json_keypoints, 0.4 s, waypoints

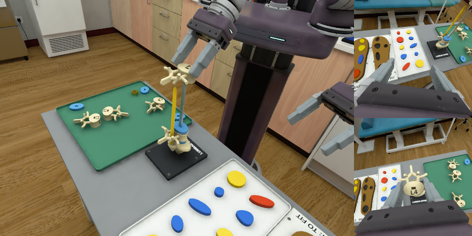R 470 -46 306, 64 -19 -75, -29 -96 0, 52. L 401 243 216, 60 -46 -65, -64 -77 -5, 94. Base. Camera 876 191 532, -66 -41 -63, -57 82 6
{"right": {"points": [393.3, -22.6, 395.5, 480.4, -11.4, 306.1, 459.1, -80.6, 306.0]}, "left": {"points": [328.6, 298.2, 294.8, 364.8, 199.5, 213.6, 437.2, 287.4, 219.0]}, "base": [0.0, 0.0, 0.000]}

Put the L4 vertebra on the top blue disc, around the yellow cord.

{"right": {"points": [396.3, -22.6, 387.9, 483.0, -13.1, 298.6, 462.8, -78.6, 298.4]}, "left": {"points": [328.5, 298.1, 294.8, 364.7, 199.4, 213.5, 437.1, 287.3, 219.1]}, "base": [0.0, -0.1, 0.000]}
